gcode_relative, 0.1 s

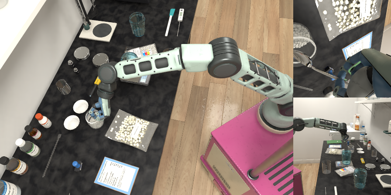R 607 735 916, 8 93 -37, -73 -20 -66, 0, tips 16 33 90, 18 43 92, 6 38 53, -9 36 47, -19 35 42. Camera 83 685 1815, 47 -18 -87, -50 -86 -9

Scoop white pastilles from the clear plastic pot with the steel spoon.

G91 G1 X2.6 Y0.1 Z-4.3 A-0.1 B3.8 C0.0 S0.3
